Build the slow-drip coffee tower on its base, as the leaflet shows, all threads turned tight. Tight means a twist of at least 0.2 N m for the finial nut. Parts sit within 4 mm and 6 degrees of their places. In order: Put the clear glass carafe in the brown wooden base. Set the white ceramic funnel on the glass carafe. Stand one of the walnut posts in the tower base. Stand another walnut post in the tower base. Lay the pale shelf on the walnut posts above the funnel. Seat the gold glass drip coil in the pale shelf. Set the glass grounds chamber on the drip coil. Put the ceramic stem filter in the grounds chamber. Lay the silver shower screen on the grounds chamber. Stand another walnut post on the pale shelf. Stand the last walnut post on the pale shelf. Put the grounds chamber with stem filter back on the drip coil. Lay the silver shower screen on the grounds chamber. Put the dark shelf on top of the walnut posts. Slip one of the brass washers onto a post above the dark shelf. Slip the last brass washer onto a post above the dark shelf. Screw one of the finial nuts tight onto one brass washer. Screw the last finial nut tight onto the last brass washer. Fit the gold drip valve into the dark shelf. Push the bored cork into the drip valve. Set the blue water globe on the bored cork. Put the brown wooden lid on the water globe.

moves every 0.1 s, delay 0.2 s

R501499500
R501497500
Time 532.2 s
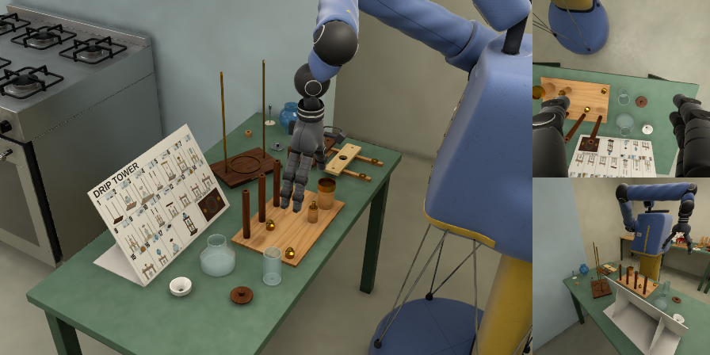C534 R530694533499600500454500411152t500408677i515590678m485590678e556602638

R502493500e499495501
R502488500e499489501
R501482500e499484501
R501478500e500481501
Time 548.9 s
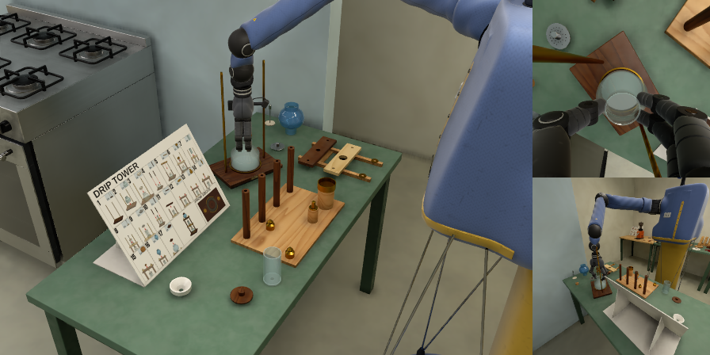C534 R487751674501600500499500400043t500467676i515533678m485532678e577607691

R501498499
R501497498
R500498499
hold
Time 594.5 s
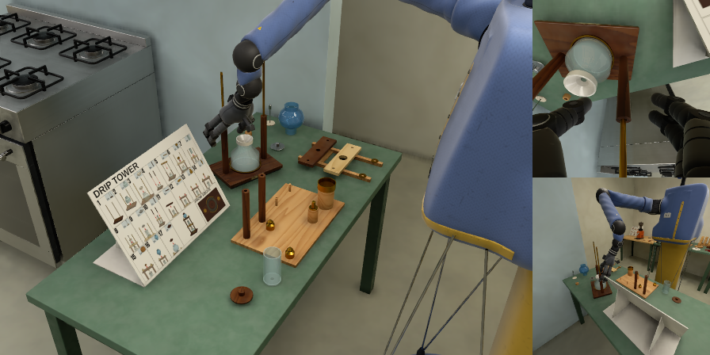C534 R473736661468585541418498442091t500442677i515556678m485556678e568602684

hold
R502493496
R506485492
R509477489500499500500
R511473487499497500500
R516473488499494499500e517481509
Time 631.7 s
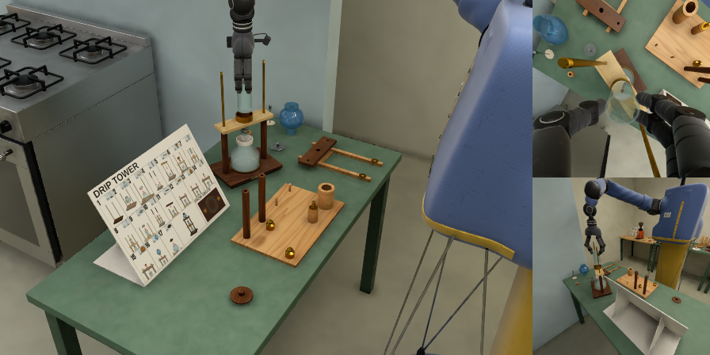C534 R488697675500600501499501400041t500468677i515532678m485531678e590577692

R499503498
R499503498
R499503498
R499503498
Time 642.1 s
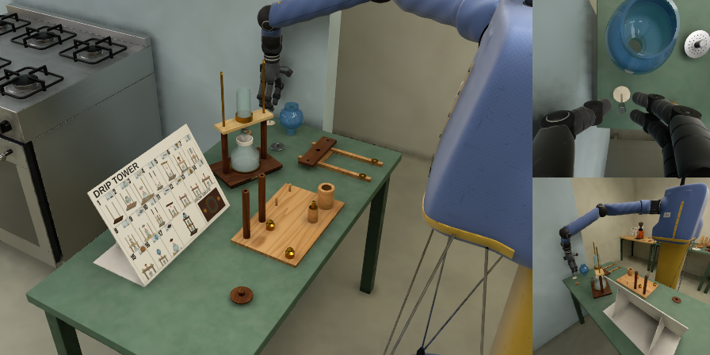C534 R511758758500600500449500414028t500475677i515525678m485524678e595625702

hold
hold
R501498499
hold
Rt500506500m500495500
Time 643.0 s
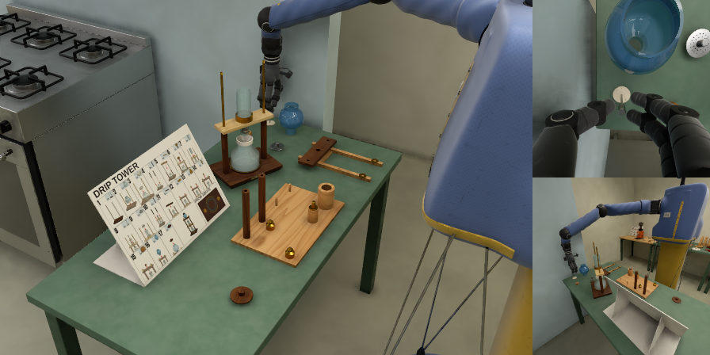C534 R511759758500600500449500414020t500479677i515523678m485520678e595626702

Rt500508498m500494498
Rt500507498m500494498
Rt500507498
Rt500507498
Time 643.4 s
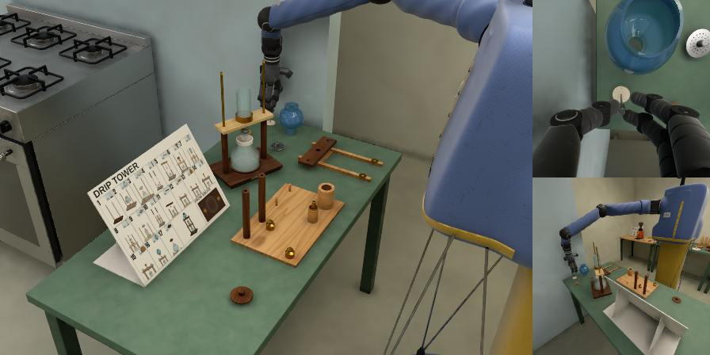C534 R511759758500600500449500414009t500487675i515523678m485513676e595626702

Rm500493497
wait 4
R501498498
hold
R501498498
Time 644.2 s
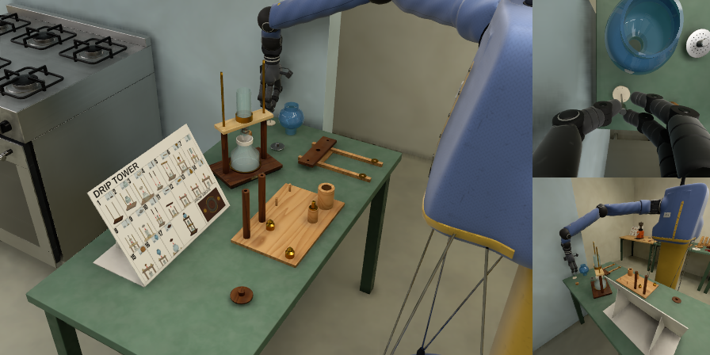C534 R511759758500600500449500414007t500489675i515523678m485514676e595626702

hold
hold
R501487498
R500475496501498500500
R497462490501496500500
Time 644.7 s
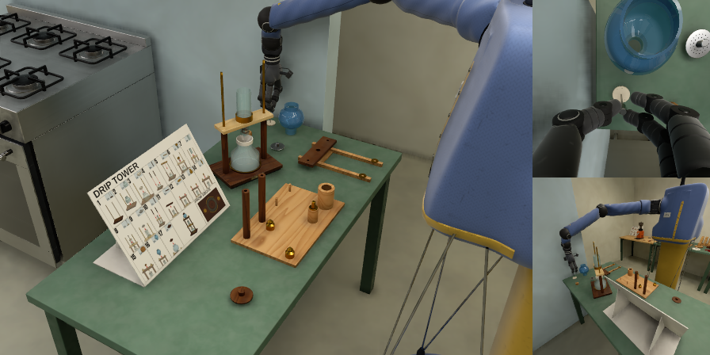C534 R511758758500600500449500414007t500489675i515523678m485514676e595626702

R494456482500493500500e501474499
R490452475499491500500e500470500
R489452470499490499500e497471497
R488454467500489499500
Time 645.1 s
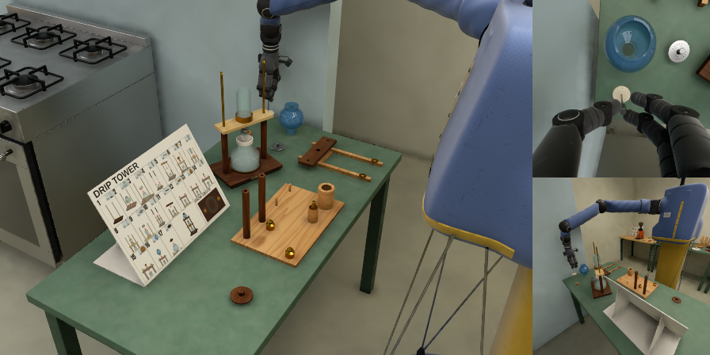C534 R509743753499600501456501410007t500489675i515523678m485514676e599616704

R487455465500488499500
R488455465499487499500
R488455464499487499500
R488457463499488499500
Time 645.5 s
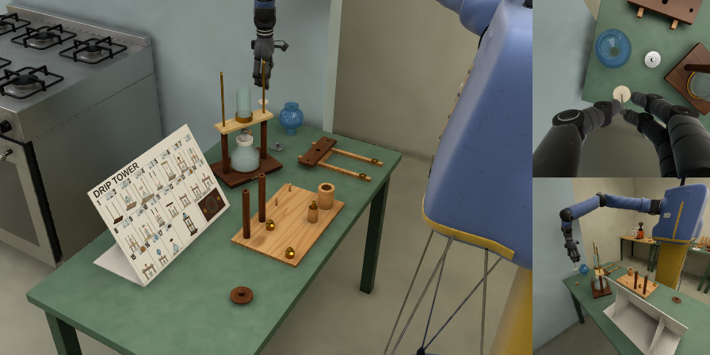C534 R504726741499600501470501405007t500489675i515523678m485514676e602602704

R487457462499488499500e490476491
R487458461499489500500e491475491
R488458460499490500500
R489459460499492499500
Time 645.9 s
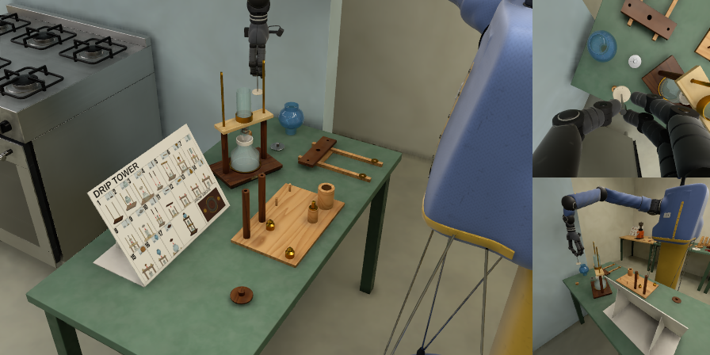C534 R498706724500600501490501401007t500489675i515523678m485514676e602590702

R489459459500494499500
R489461458e489479488
R490462456e488470484
R491465455499501499500e487471483
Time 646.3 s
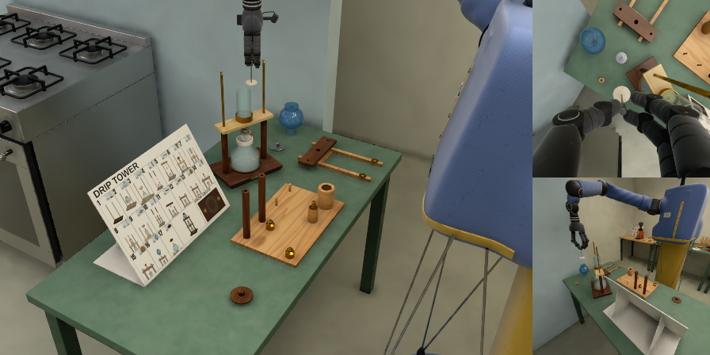C534 R493689707500600501501501400007t500489675i515523678m485514676e600580699

R491468452e489480486
R493477450e489487488
R495486450e488482485
R498499460e490487488
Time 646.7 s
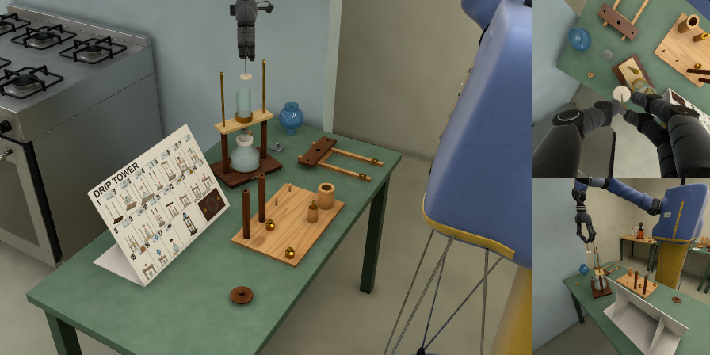C534 R490676688500600501500501400007t500489675i515523678m485514676e597568692

R500509473e492500496
R501509488e496507501
R501503497
hold
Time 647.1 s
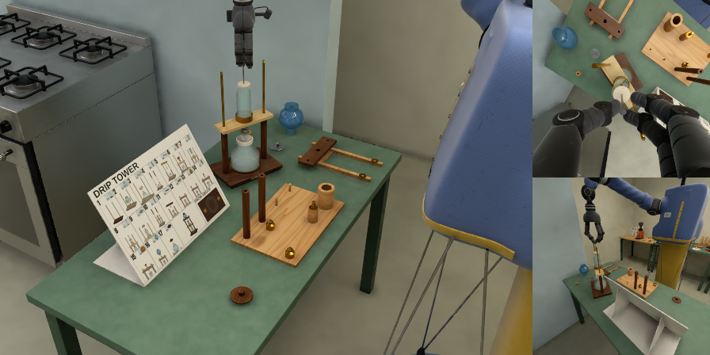C534 R489677673500600501500501400007t500489675i515523678m485514676e593562688

hold
hold
hold
R500499499
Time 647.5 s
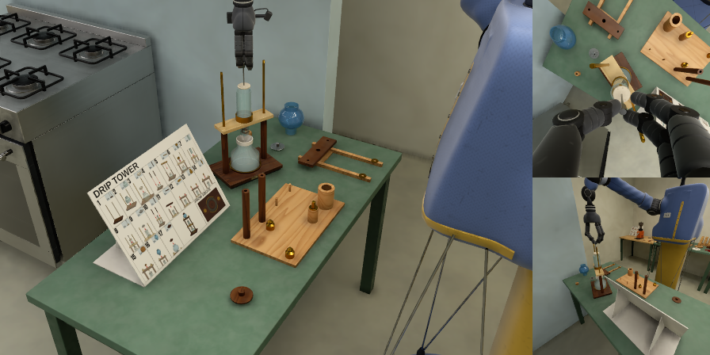C534 R489677674500600500500500400007t500489675i515523678m485514676e593563688

R500501501499500501500
R500503502
R501504501498500501500
R500504499
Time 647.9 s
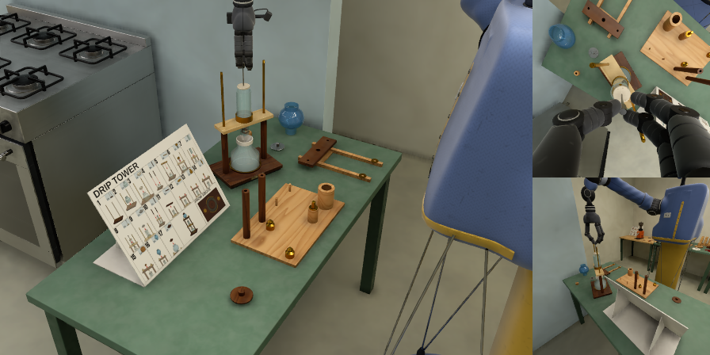C534 R489678674500600499500499400007t500489675i515523678m485514676e593563689

R500504499
R500504498
R501504498
R501504499
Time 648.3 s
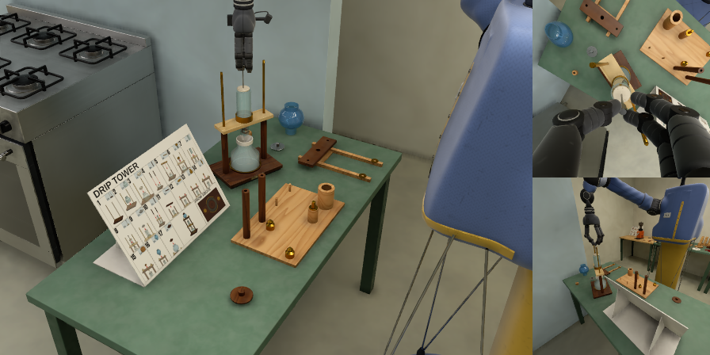C534 R488680675499600498500498400007t500489675i515523678m485514676e594565690

R501504499
hold
R501500498
hold
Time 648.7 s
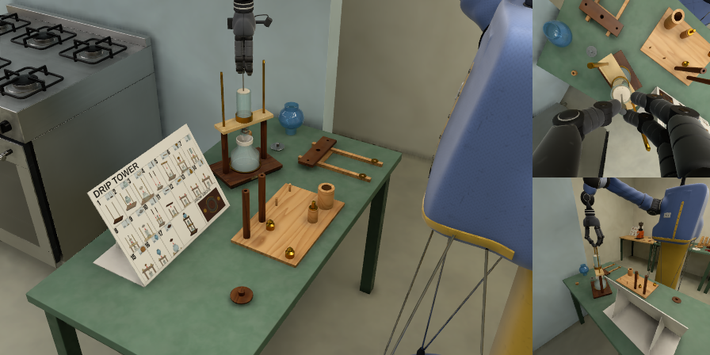C534 R489683675499600498500498400007t500489675i515523678m485514676e594567690

hold
hold
R500504499
R501511499
R501517499
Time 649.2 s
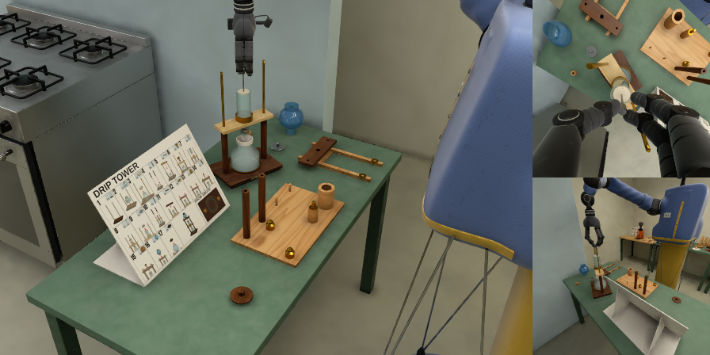C534 R489683675499600498500498400007t500489675i515523678m485514676e594567690

R501519499e493511501
R501520499
R500518498
R501514498
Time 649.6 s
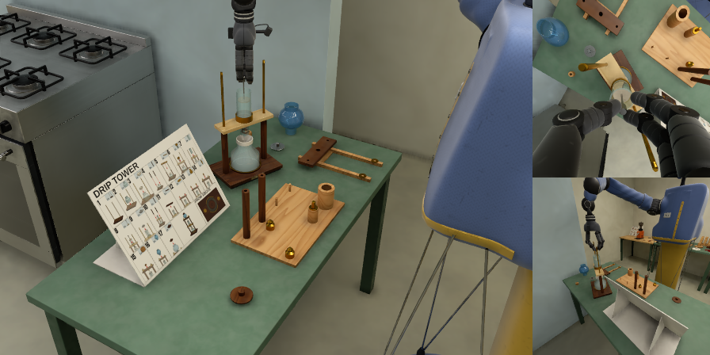C534 R489691675500600498500498400007t500489675i515523678m485514676e592570691

R501509498
R501504499
hold
hold
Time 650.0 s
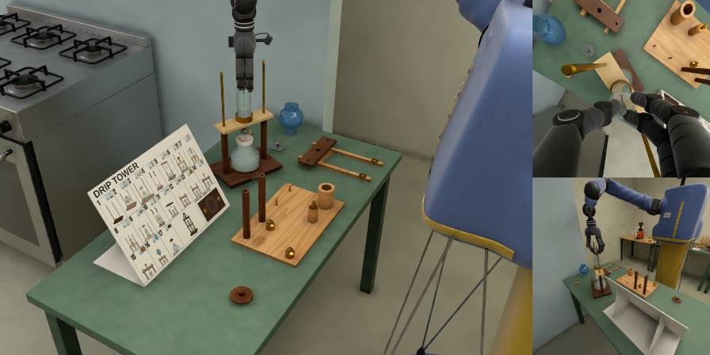C534 R489697675499600498500498400007t500489675i515523678m485514676e591574692

R500498498
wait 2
Rt500503499m500496499
R501497499t500500499m500499500
Rt500498500i500502500m500501500
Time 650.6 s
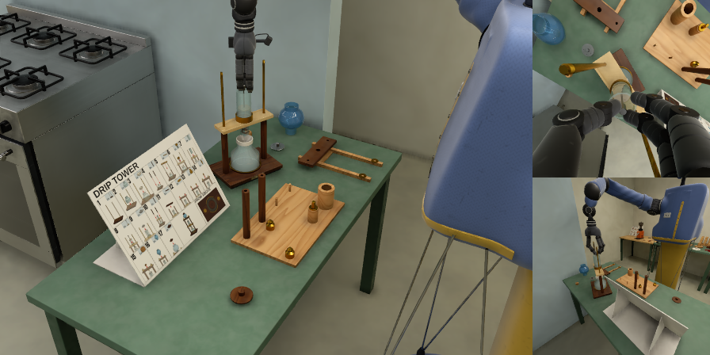C534 R489697675499600498500498400007t500489675i515523678m485514676e591574692

Rt500497500i500503500m500503500
Rt500497500i500505500m500504500
Rt500489500i500506500m500508500
Rt500489501i500503500m500506501
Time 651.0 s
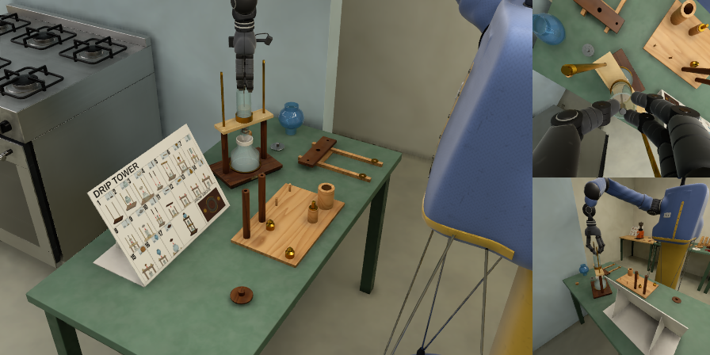C534 R489697675499600498500498400011t500486676i515524678m485516676e592574692

Ri500499500m500505501
Ri500495500
Rt500498500i500496500m500502501
R500497498
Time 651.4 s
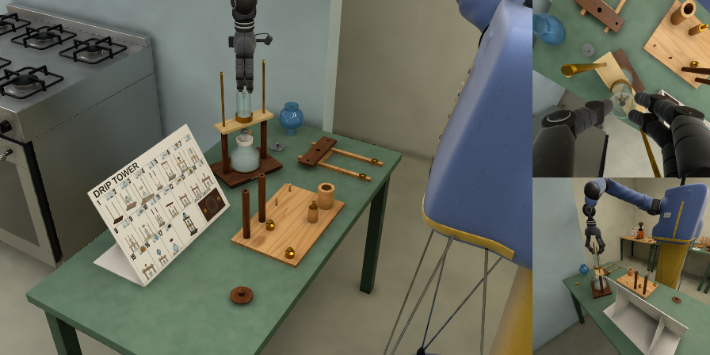C534 R489697675499600498500498400027t500476676i515529678m485523677e592574692

R500494498t500499500
R500489498
R501484498
R501482499
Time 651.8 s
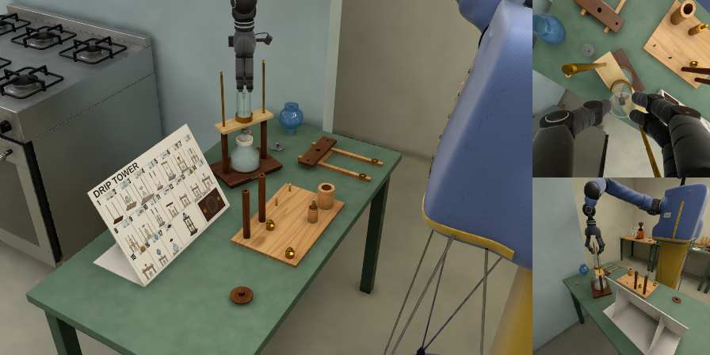C534 R489697675499600498500498400028t500474676i515525678m485524678e592574692

R501484499
R500489498
hold
R500498499
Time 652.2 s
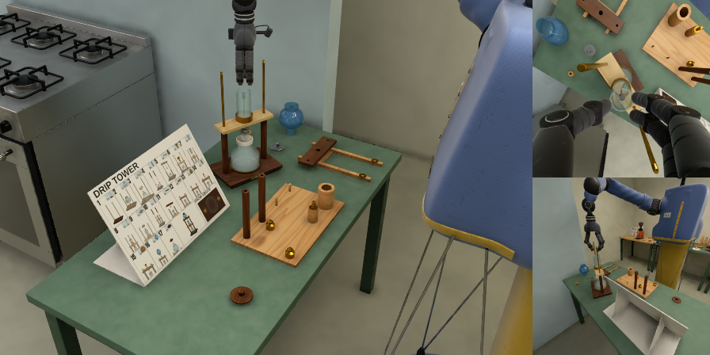C534 R489690675499600498500498400028t500474676i515525678m485524678e593571692

hold
hold
R501498498t500497501i500503501m500504501
Rt500481506i500519505m500519505
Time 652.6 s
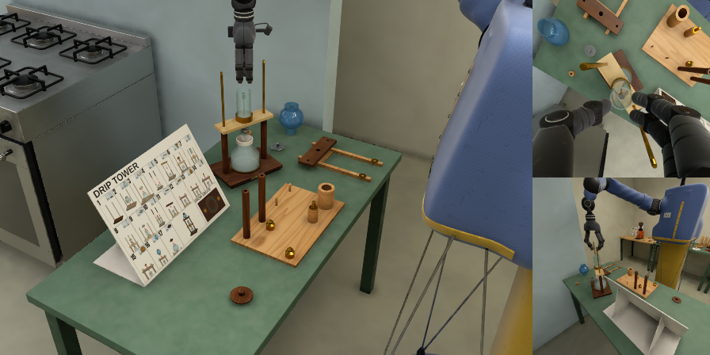C534 R489689675499600498500498400028t500474676i515525678m485524678e593570691

Rt500461506i500536505m500537505
Rt500444501i500554501m500554501
Rt500454496i500549496m500550496
Rt500472494
Rt500487496
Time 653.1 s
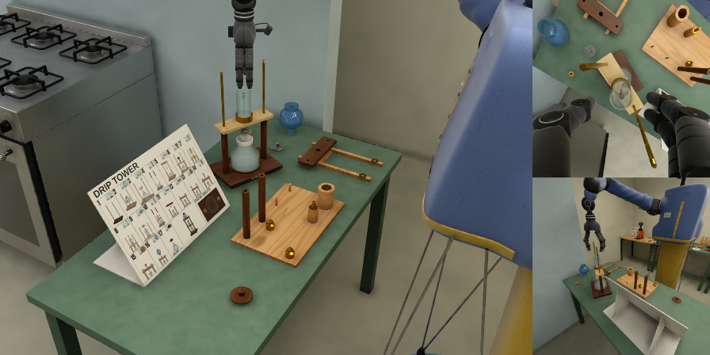C534 R489689675499600498500498400097t500439683i515558684m485558684e593570691

Rt500493497i500505498m500504498
hold
R500498504t500507499i500493499m500492499
R499496513t500512500i500488500m500488500e497499498
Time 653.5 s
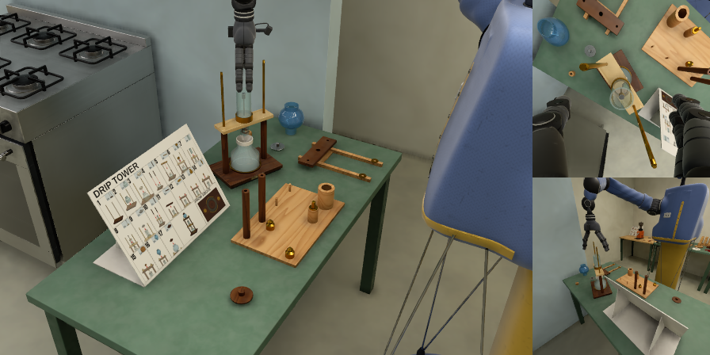C534 R489689675499600498500498400152t500409677i515590679m485590679e593570691

R498498527t500512500i500489500m500489500
R497501540500498500500t500510500i500489500m500489500
R500506549500497500500t500507500i500489500m500489500
R501508553501497500500t500506500i500489500m500489500
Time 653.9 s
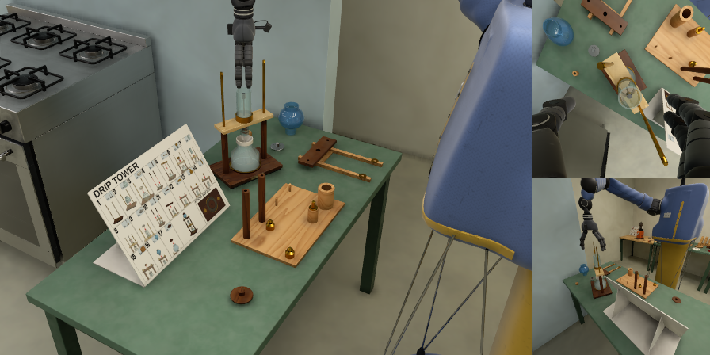C534 R488688681499600498500498400138t500419677i515579679m485579679e593570691

R504511552501496500500t500506500i500490500m500489500e495511502
R507514550501496500500t500506500i500489500m500489500e496513503
R511518547502496500500t500507500i500489500m500489500e501525509
R516524544502496500500t500508500i500489500m500489500e504530512
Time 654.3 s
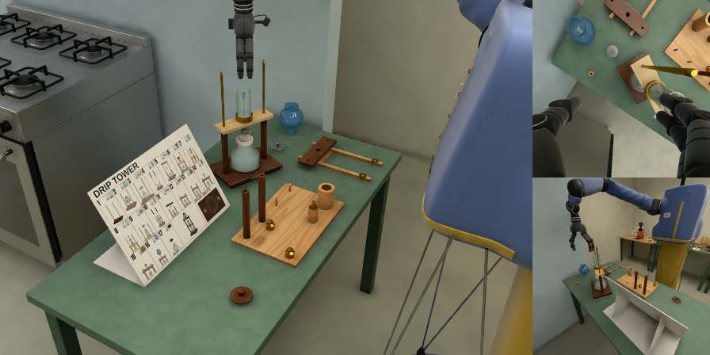C534 R488693704500600497505497400117t500427677i515567679m485566678e593574693

R522532536501497500500t500509500i500489500m500489500e508529513
R525537524501497501500t500509500i500489499m500489498e516533517
R528542511502497501500t500509500i500489494m500488493e520537519
R528545501t500509499i500488488m500488487
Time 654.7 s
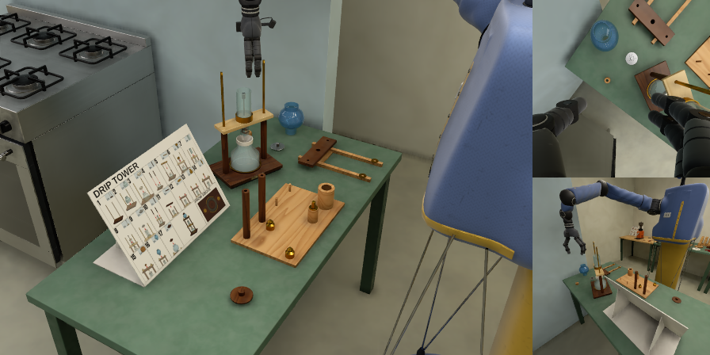C534 R494703723501600498511498401095t500436677i515554678m485553678e595583697

R526547491501499500500t500509500i500494493m500495493e517536514
R523547485t500510497i500496493m500497494e515537512
R520548483t500512489i500499496e512533509
R517548482t500509492i500499499m500499499e508527506
